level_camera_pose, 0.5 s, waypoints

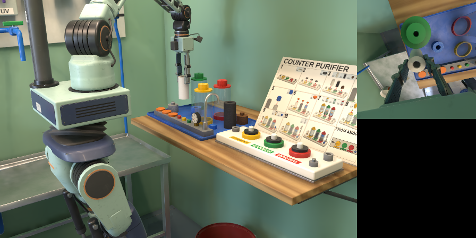R 11 329 1690, 1 100 -1, 55 -1 -83, 45. Base. Camera 479, -1 29 96, 100 3 0
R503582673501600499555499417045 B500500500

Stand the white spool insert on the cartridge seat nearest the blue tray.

R508555650500600499555499417036
